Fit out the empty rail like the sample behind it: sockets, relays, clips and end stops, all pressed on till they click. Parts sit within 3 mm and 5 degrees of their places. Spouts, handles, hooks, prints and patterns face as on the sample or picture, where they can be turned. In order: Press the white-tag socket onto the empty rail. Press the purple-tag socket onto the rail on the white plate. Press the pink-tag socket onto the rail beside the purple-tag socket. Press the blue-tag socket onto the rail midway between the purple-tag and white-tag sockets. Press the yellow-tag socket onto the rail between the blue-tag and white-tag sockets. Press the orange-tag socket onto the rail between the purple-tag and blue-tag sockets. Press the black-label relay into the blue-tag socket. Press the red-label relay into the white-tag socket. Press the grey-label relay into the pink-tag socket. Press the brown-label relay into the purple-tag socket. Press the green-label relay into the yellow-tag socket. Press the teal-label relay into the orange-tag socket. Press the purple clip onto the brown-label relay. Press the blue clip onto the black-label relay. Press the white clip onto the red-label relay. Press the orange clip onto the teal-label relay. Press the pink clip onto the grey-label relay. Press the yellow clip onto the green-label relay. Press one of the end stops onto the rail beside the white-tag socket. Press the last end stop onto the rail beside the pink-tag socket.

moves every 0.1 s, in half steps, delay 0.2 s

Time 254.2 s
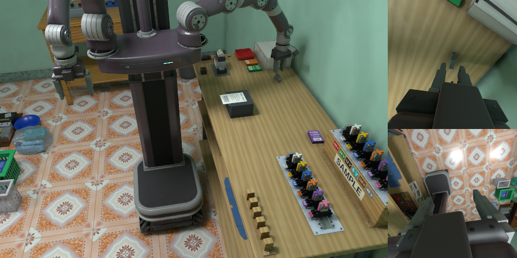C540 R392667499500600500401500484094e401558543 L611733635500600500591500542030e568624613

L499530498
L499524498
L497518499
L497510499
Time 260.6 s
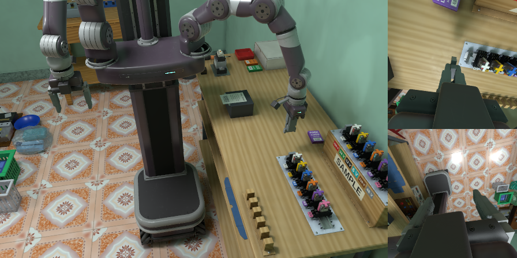C540 R395667476500600499401500484094e404558523 L592718497500600500515500401011e561600519

B564500499
B566500499
B568500500
B567500500
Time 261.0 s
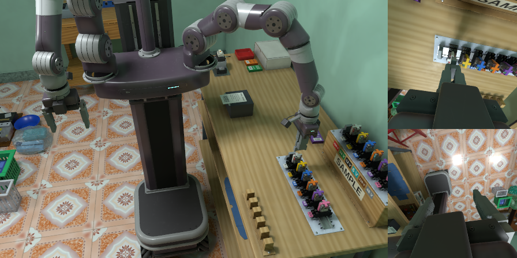C540 R399667450500600500401500485094e408558497 L596718470500600500515500401011e565600493

B565500499
B562500499
L498496505 B559500500
B554500500
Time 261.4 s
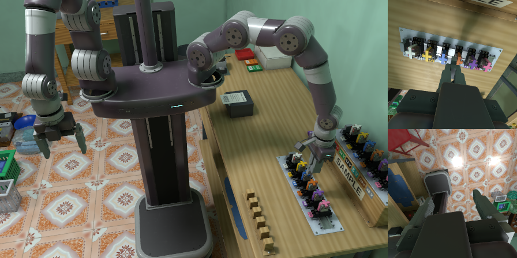C540 R403668424500600500401500485094e412558469 L600718444500600501515501401011e569600465

B548500499
B541500499
B534500500
B527500500
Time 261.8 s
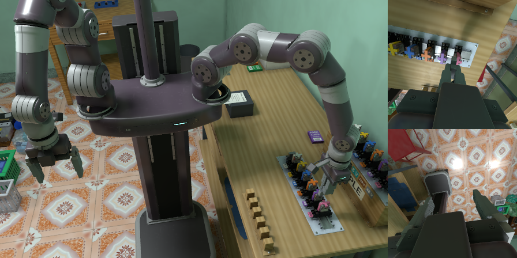C540 R407668399500600500401500485094e415558446 L604718419500600501515501401011e573600441

B519500500
B510500500
hold
hold
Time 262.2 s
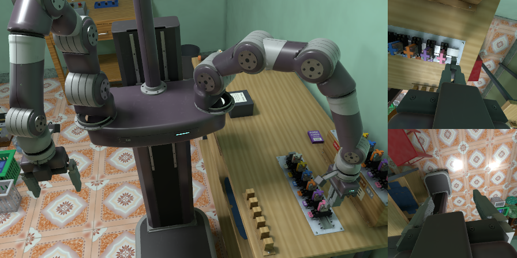C540 R408668388500600500401500485094e417558434 L605718408500600501515501401011e574600429

hold
hold
hold
L499520494
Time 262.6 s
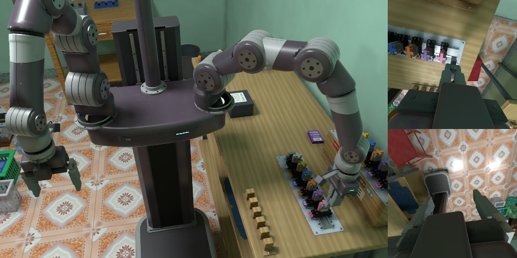C540 R408667389500600499401500485094e417558433 L605717409500600500515500401011e575600429

L499542494
L499556494
L500558496
L499554498
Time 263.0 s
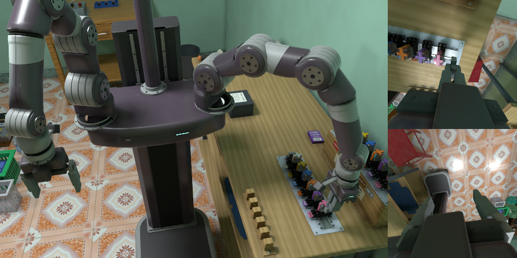C540 R408668388500600500401500485094e417558433 L605724407499600501515501401011e576604427

L500542500
L498522501
hold
L497498504
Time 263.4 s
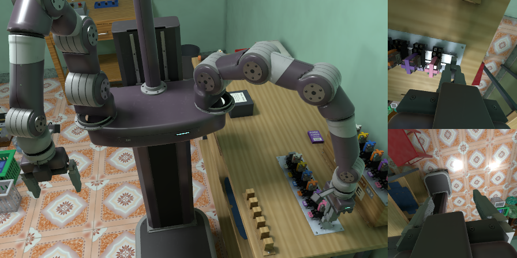C540 R408668388500600500401500485094e417558433 L605735406500600501515501401011e578615425

hold
hold
hold
L496504502
L495510503
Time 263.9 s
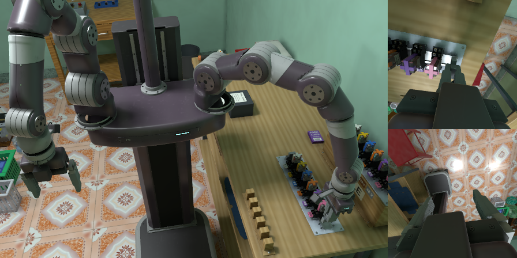C540 R408668388500600500401500485094e417558433 L605735407500600500515500401011e578616425

L496514502
L498514501
L498514501
L499510503
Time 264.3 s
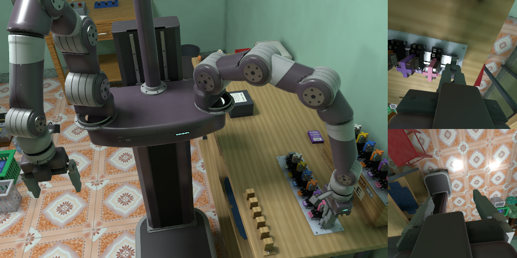C540 R408668388500600500401500485094e417558433 L605738407500600500515501401011e578618425

L501506502
L502506504
L501508502
L498508501
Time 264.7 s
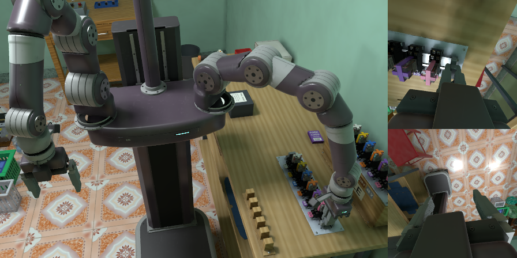C540 R408668389500600500401500485094e417558433 L605740407500600500515500401011e578620425

hold
hold
L498506501
L498512501
L498516501
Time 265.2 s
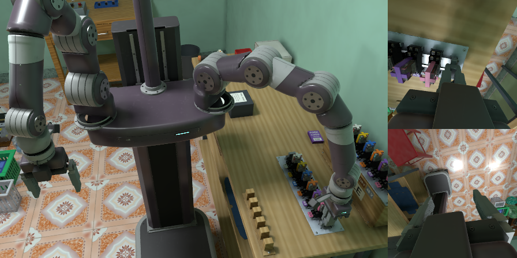C540 R408668389500600500401500485094e417558433 L605741407500600500515500401011e579621425

L500520500
L500522500
L500526500
hold
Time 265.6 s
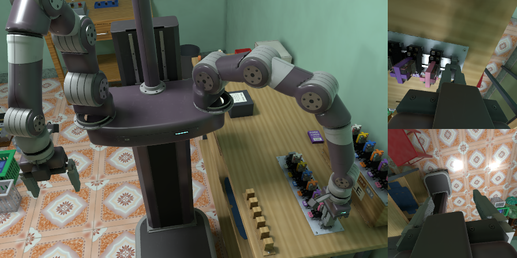C540 R407668389500600500401500485094e417558433 L605741407501600500515500401011e579622425

hold
L500518500
L500508500
L500500500
L500496500
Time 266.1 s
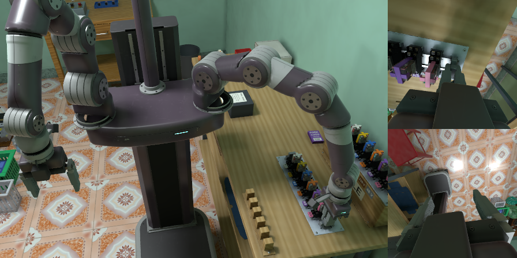C540 R407668389500600499401500485094e417558433 L605741407501600500515500401011e579622425

L500494500
hold
hold
L500496500500500500510
L500498500500500500509
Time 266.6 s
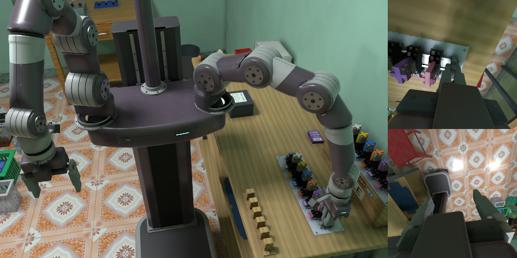C540 R408667388500600500401500485094e417558433 L605741407501600500515500401011e578621425

L498498501
hold
hold
hold
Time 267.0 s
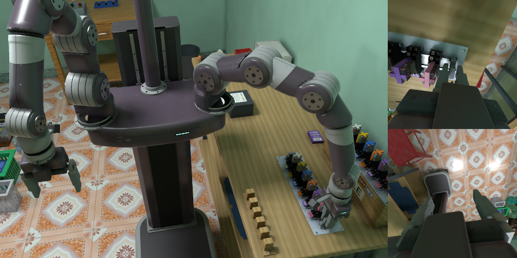C540 R408668388500600500401500485094e417558433 L605741407501600500515500401020e578621425

hold
L499484503
L499468503
L496448502
L495436503
L495432503
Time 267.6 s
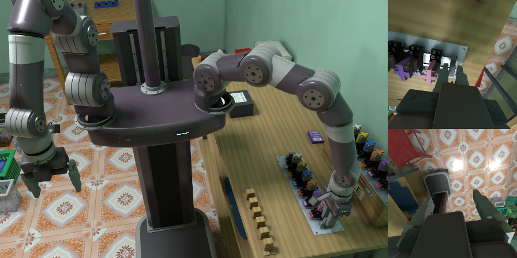C540 R408668388500600500401500485094e417558433 L605738407501600500515500401020e578618425

L490438502
L471446498
L448450494500500500530
L436454491
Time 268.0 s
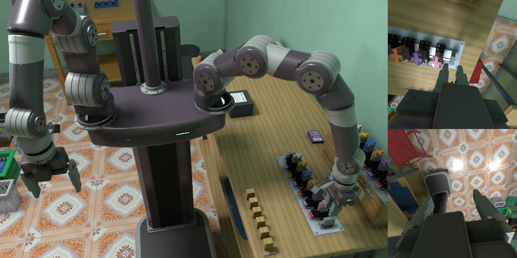C540 R408668388500600500401500485094e417558433 L604725407501600500515500401020e575606427

L434462491
L446474494
L463486496
L481494498
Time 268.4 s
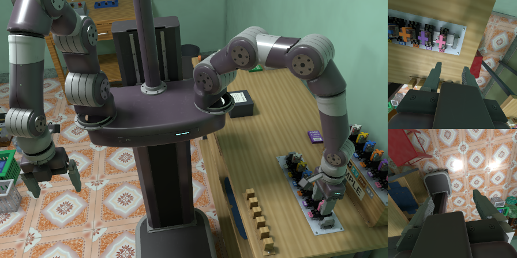C540 R408668388500600500401500485094e417558433 L592715405501600500515500401050e567595425

hold
hold
hold
hold
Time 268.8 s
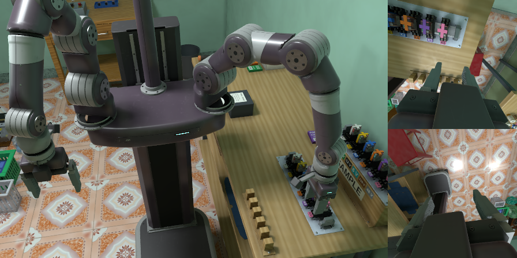C540 R408668388500600500401500485094e417558433 L588713404501600500515500401050e565592424

hold
hold
hold
hold
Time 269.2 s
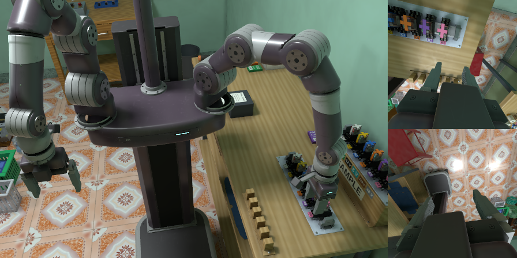C540 R408668388500600500401500485094e417558433 L588713404501600500515500401050e565592424

hold
hold
hold
hold
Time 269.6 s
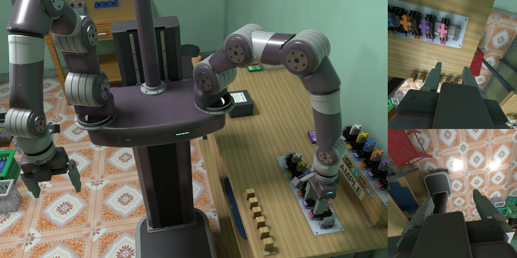C540 R408668388500600500401500485094e417558433 L588714404501600500515500401050e565592424

done
